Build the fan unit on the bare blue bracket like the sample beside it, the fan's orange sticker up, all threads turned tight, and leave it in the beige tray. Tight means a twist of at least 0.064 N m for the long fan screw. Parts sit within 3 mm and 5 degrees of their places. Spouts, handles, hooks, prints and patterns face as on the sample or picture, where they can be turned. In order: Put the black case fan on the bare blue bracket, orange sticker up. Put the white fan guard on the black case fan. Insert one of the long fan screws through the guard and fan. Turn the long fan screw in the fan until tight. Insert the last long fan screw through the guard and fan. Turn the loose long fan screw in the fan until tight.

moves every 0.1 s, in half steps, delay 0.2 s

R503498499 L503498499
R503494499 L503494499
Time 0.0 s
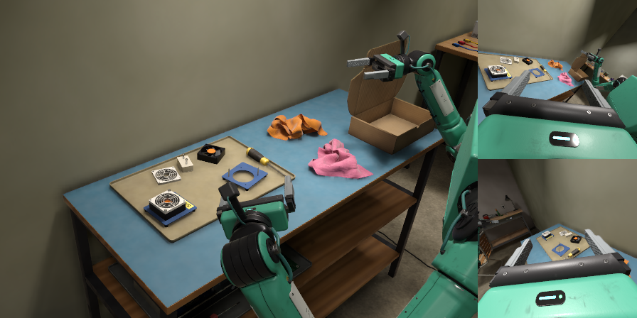C532 R596626590403507477478507597110e706694595 L517630436508507599594467495110e566700365

R503482499e499482502 L503482499e499482502
R503464499e500466500 L501464498e499466502
R503450499e498452504 L501450498e497454501
R503446499e497450507 L503446499e494452498
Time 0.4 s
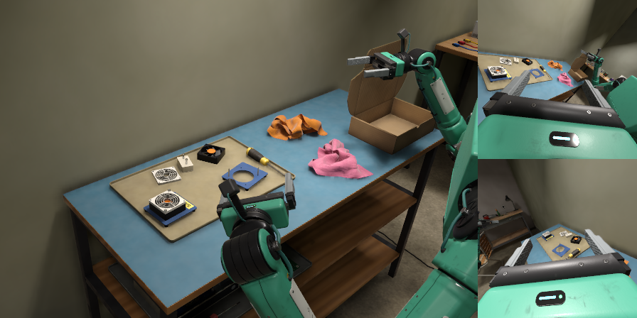C532 R596623590403507477478507597110e705693595 L517627436508507599594466495110e566698365

R501450498e498452506 L503450499e496454498
R501456498e499456502 L503456499e500456500
R503458499e501458498 L503458499e501458503
R503456499e500456500 L503456499e499458502
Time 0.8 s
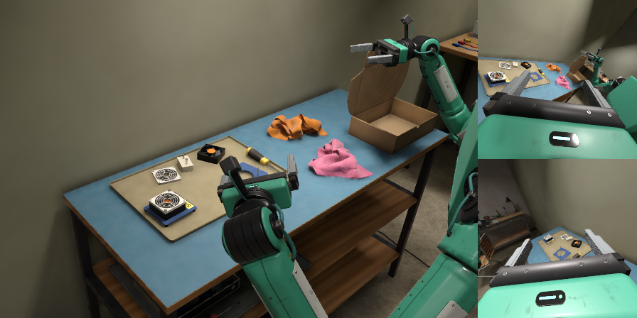C532 R596612590403507477478507597110e705683596 L517616436508507599594466495110e565688365

R503458499e501460498 L501458498e501460503
R503470499e502470490 L501470498e507466503
hold
hold
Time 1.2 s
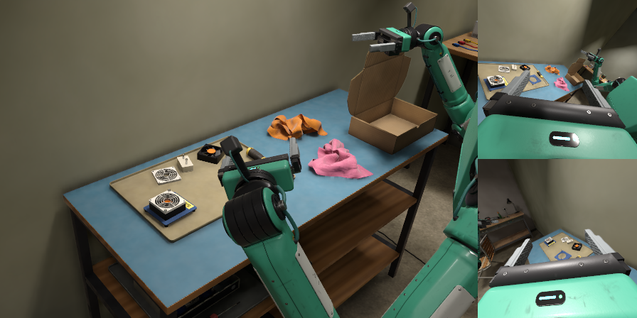C532 R596604590403507477478507597110e705674596 L517608435508507599594467495110e565679365

hold
hold
hold
B501501500
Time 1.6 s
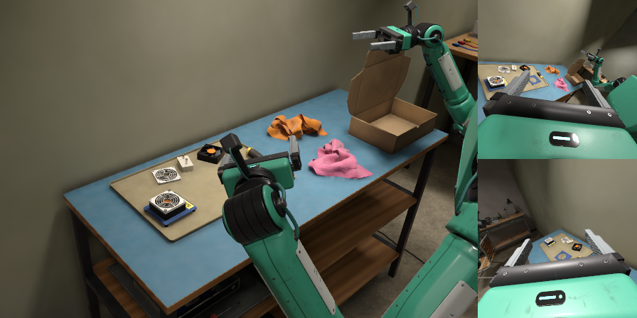C532 R596603590403507477478507597110e706672595 L517607436508507599594466495110e566677365

B504505502
B510513504
B516523507
B523533509
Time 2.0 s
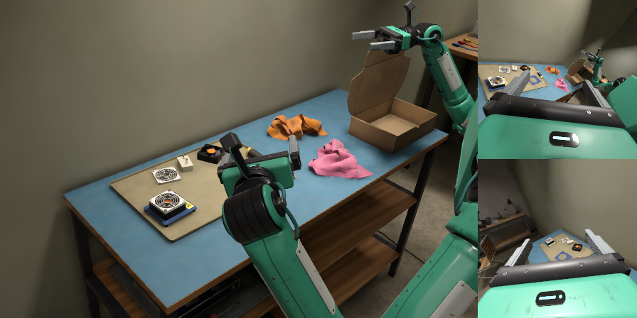C532 R595603590403507477477507597110e704672594 L517607435508507599594467495110e566677365

B528540512
B533546513
B536550515
B538554516
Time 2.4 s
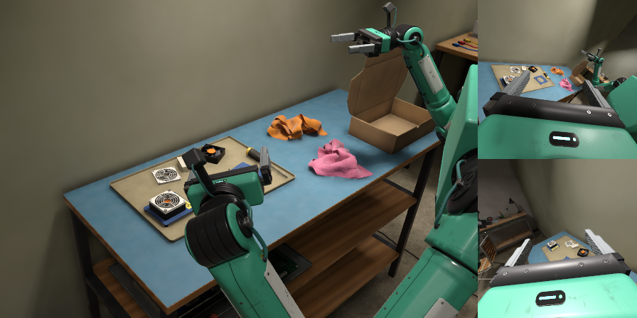C532 R571603576404507474474507596110e680672585 L498607419504507600594466498110e550677350

B539555516
B539555516
B537552516
B534549515
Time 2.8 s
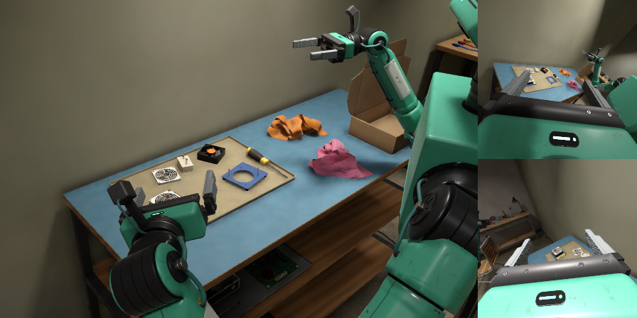C532 R545603560405507470470507595110e658672575 L478607399500507600594466502110e535677336

B531543513
B527537511
B521529508
B514520506
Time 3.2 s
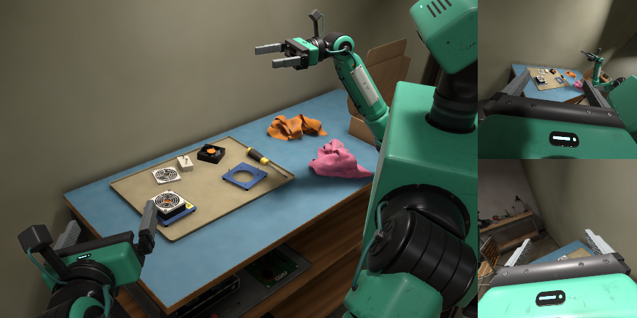C532 R519603542406507466466506594110e630672562 L460607379496507600594466506110e519677317

B508511503
hold
hold
hold
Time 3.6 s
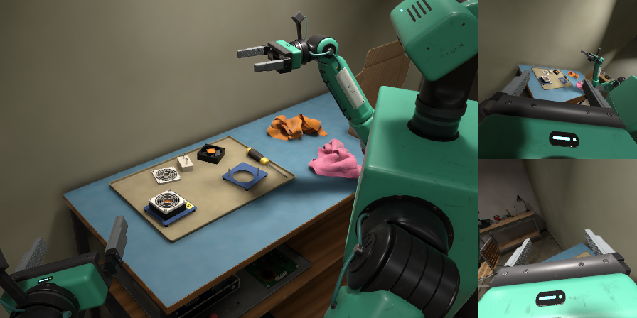C532 R510603535407507464465506593110e618672555 L453607371495507600594466507110e511677309

hold
hold
hold
hold
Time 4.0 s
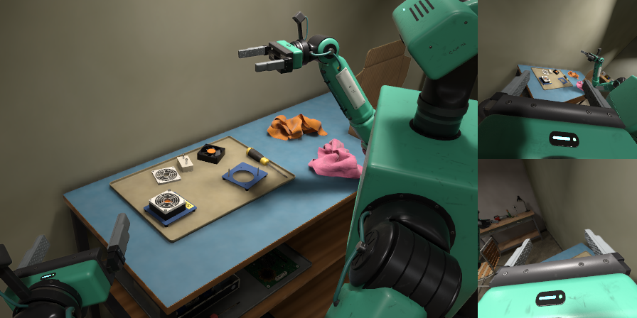C532 R510603536407507464465507593110e618672555 L453607372495507600594466507110e511677309

hold
R499508506501502498500
R496522514501506494500
R491546527501510487500
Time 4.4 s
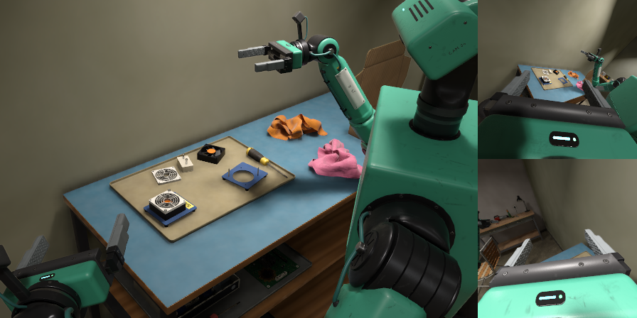C532 R510603536407507465465507593110e618672555 L453607372495507600594466507110e511677309

R488564538501514483496
R485582550501520477500
R482592558502522475496
R481598559503522473500
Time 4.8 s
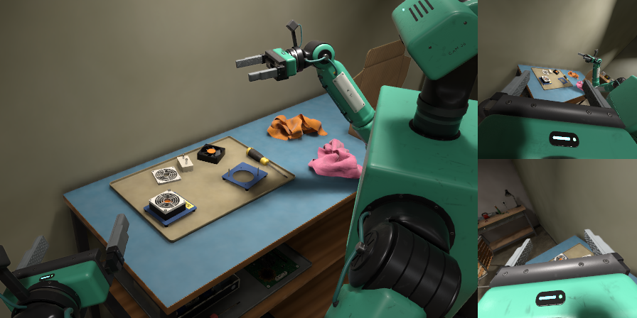C532 R507617544405520475476510597106e623672554 L453607372495507600594466507110e511677309

R481598561503524473500
R483598560503524473500
R483598560503524473496
R485596561501524472500
